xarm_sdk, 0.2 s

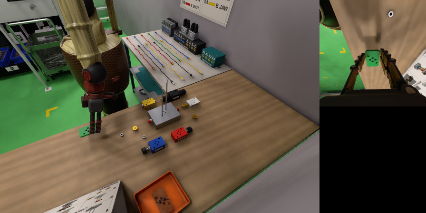R 438 -271 88, -8 -33 -94, 96 -28 2, 49. Base. Camera 937 -314 650, -48 46 -74, 69 72 0
arm.set_servo_cartesian([438.5, -271.0, 88.0, 179.0, 19.7, 73.5])
arm.set_gripper_position(315)
base.move(0.0, 0.0, 0.0)

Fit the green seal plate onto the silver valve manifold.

arm.set_servo_cartesian([449.8, -249.6, 138.4, 179.6, 20.0, 73.7])
arm.set_gripper_position(244)
